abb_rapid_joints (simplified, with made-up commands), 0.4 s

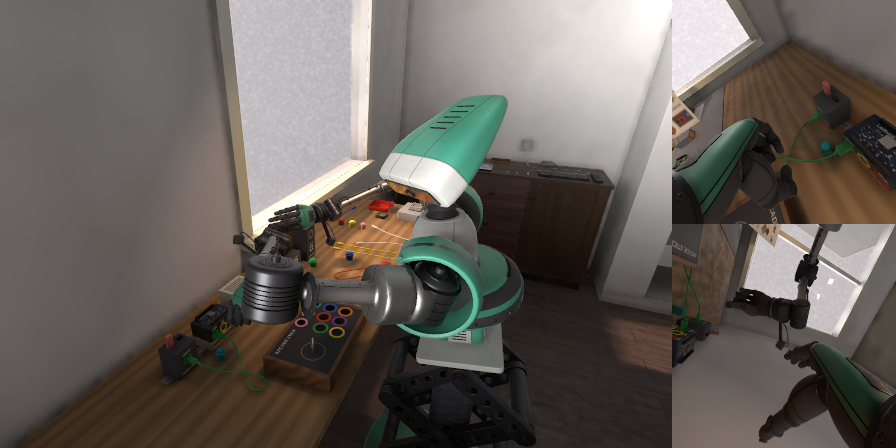R joints 108 66 -109 117 48 23 -30, 545 -60 279, 85 51 -13, -44 83 36, 96, tips 15 -12 123, 21 106 124, 4 106 125, -13 107 122, -28 104 102. L joints 117 39 -111 109 76 -103 153, 505 192 135, 14 -6 -99, -12 -99 4, 10, tips 17 -29 106, 18 -65 108, 6 -44 74, -10 -40 66, -22 -40 59. Torso joints 208. Base. Camera 24 821 746, 31 -86 -41, -94 -34 0
T_ROB_R: MoveAbsJ [107.8,66.0,-109.4,116.9,48.1,23.4,-29.8], v10, fine, tool0;
T_ROB_R: g_MoveTo 96.0;
T_ROB_R: Set_thumb [15.0,-12.1,123.0];
T_ROB_R: Set_index [21.1,105.7,124.2];
T_ROB_R: Set_middle [4.0,106.4,125.3];
T_ROB_R: Set_ring [-12.5,106.8,121.6];
T_ROB_R: Set_little [-28.2,104.4,102.2];
T_ROB_L: MoveAbsJ [116.5,39.0,-111.0,108.9,75.6,-103.0,152.7], v10, fine, tool0;
T_ROB_L: g_MoveTo 9.9;
T_ROB_L: Set_thumb [17.4,-29.4,106.3];
T_ROB_L: Set_index [17.5,-64.7,107.6];
T_ROB_L: Set_middle [6.4,-43.7,74.3];
T_ROB_L: Set_ring [-9.8,-40.2,65.9];
T_ROB_L: Set_little [-21.8,-39.9,58.9];
Set_torso [207.6];
Set_base [0.0,0.0,0.0];

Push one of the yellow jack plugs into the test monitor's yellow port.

T_ROB_R: MoveAbsJ [107.8,66.0,-109.4,116.8,48.1,23.4,-29.8], v10, fine, tool0;
T_ROB_R: Set_thumb [14.9,-12.0,123.1];
T_ROB_R: Set_index [21.1,105.6,124.3];
T_ROB_R: Set_middle [3.9,106.3,125.3];
T_ROB_R: Set_ring [-12.6,106.7,121.6];
T_ROB_R: Set_little [-28.2,104.3,102.2];
T_ROB_L: MoveAbsJ [121.6,49.7,-111.6,126.4,65.3,-98.8,144.3], v200, fine, tool0;
T_ROB_L: Set_thumb [17.5,-29.5,106.3];
T_ROB_L: Set_index [16.8,-64.8,107.3];
T_ROB_L: Set_middle [5.7,-43.2,73.9];
T_ROB_L: Set_ring [-9.8,-40.3,66.0];
T_ROB_L: Set_little [-21.0,-39.2,59.5];
Set_base [0.1,-0.1,0.0];
